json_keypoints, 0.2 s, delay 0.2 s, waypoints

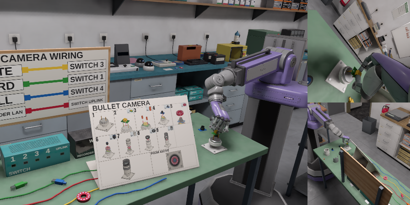R 616 -113 74, 31 -17 -94, 48 88 0, 0, tips 18 35 104, 19 59 104, 7 32 69, -8 29 64, -17 31 57. Base. Camera 1721 191 604, -82 -46 -35, -51 86 8
{"arm": {"points": [579.2, -92.9, 186.2, 611.1, -122.0, 73.8, 620.8, -104.5, 73.8], "thumb": [17.9, 34.9, 104.1], "index": [18.9, 59.4, 104.0], "middle": [6.9, 32.4, 69.5], "ring": [-7.6, 28.7, 64.3], "little": [-17.1, 31.0, 56.7]}, "base": [0.0, 0.0, 0.000]}

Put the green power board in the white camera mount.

{"arm": {"points": [577.9, -91.8, 183.9, 610.9, -121.0, 71.9, 620.4, -103.4, 71.9], "thumb": [18.2, 37.6, 101.6], "index": [20.0, 53.2, 100.7], "middle": [6.8, 32.0, 70.1], "ring": [-7.8, 28.9, 63.3], "little": [-15.9, 30.1, 58.9]}, "base": [-0.1, -0.4, 0.000]}
